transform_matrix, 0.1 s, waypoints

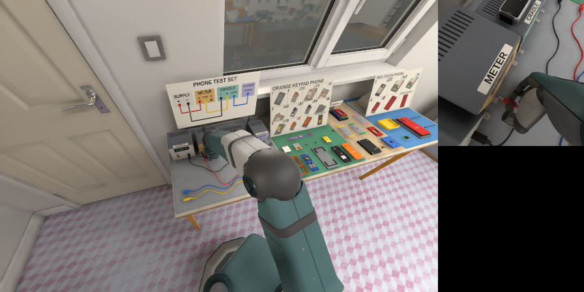R 240 605 24, -39 56 -73, 64 -41 -65, 1, tips 17 36 106, 18 58 107, 7 45 62. Base. Head 46 52. Camera -8 227 696, 43 44 -79, 72 -70 0
matrix: 0.663 0.637 -0.394 0.240 0.723 -0.407 0.559 0.605 0.196 -0.655 -0.730 0.024; gripper: 0.001; thumb: 0.017 0.036 0.106; index: 0.018 0.058 0.107; middle: 0.007 0.045 0.062
base: 0.000 0.000 0.000
head: 0.802 0.909

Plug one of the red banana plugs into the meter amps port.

matrix: 0.661 0.634 -0.401 0.245 0.728 -0.413 0.547 0.612 0.181 -0.654 -0.735 0.023; gripper: 0.000; thumb: 0.018 0.039 0.105; index: 0.019 0.054 0.105; middle: 0.007 0.044 0.063
base: 0.000 0.000 0.001
head: 0.796 0.908
